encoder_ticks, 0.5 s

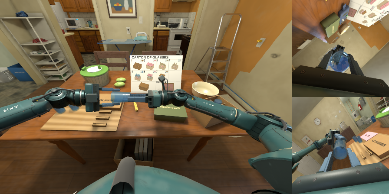R joints 51 48 -63 111 -37 24 -52, 446 -5 991, 18 98 0, 89 -16 -42, 44. L joints 76 57 -85 108 -28 32 47, 464 58 988, 14 -96 -22, 57 -10 81, 51. Torso joints 330. Base. Head -9 40. Camera 113 -14 1267, 76 -12 -64, -16 -99 0
2623,2594,1334,3315,1625,2327,1462,44,2907,2696,1083,3275,1735,2407,2577,51,330,0,0,2048,1941,2502

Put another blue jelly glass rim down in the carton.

2623,2594,1334,3315,1625,2327,1462,34,2907,2696,1083,3275,1735,2407,2577,66,330,0,0,2048,1941,2502
